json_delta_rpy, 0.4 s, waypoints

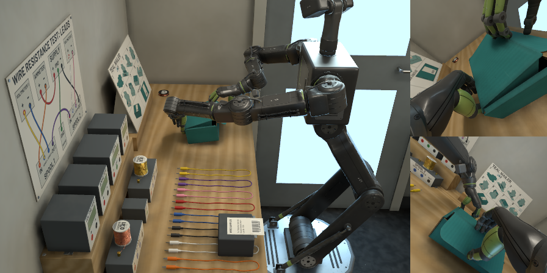R 440 -99 120, 43 5 -90, 90 10 43, 46, tips 12 -1 124, 21 59 119, 4 60 119, -12 71 122, -27 73 109. L 584 -57 48, -8 -13 -99, 2 99 -13, 27, tips 15 -28 123, 16 -70 125, 4 -70 125, -13 -72 122, -28 -74 109. Base. Camera 449 1630 1051, 2 -85 -53, -100 -2 0

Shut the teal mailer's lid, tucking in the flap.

{"right": {"position": {"x": -2.9, "y": -1.3, "z": -3.7}, "rotation": {"roll": -0.4, "pitch": 0.9, "yaw": -1.2}, "grip": 0.31, "thumb": {"thumb_x": 6.4, "thumb_y": 49.7, "thumb_z": -8.9}, "index": {"index_x": -0.2, "index_y": 2.6, "index_z": 3.2}, "middle": {"middle_x": -0.2, "middle_y": 8.4, "middle_z": 4.8}, "ring": {"ring_x": 0.0, "ring_y": -0.1, "ring_z": 0.0}, "little": {"little_x": -0.1, "little_y": -0.2, "little_z": 0.0}}, "left": {"position": {"x": -9.7, "y": -5.7, "z": -0.6}, "rotation": {"roll": -0.4, "pitch": -0.5, "yaw": -3.1}, "grip": 0.32, "thumb": {"thumb_x": 0.1, "thumb_y": 4.1, "thumb_z": 0.5}, "index": {"index_x": 5.2, "index_y": -0.7, "index_z": 0.8}, "middle": {"middle_x": 0.2, "middle_y": -0.6, "middle_z": 0.0}, "ring": {"ring_x": 0.6, "ring_y": 0.5, "ring_z": -0.5}, "little": {"little_x": 0.1, "little_y": -0.5, "little_z": 0.5}}}
